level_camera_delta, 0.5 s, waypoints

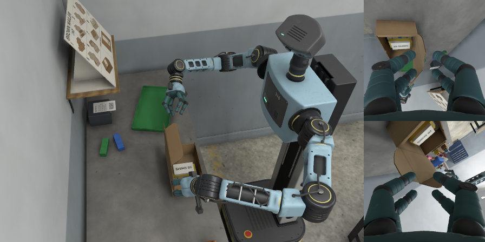R -42 1033 1068, -3 44 -90, 84 -47 -26, 27, tips 19 -21 131, 19 22 131, -19 22 131, -19 -21 131. L -8 1019 667, -39 76 53, -91 -21 -36, 28, tips 19 22 131, 19 -22 131, -19 -22 131, -19 22 131. Base. Camera 1249, -1 72 70, 100 1 0

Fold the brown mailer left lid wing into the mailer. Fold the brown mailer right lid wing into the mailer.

R488490520542474555501t500500500i500500500m500501499r500500500 L500501499500500499499t500500500i500500500m500500500r500500500 B500500500
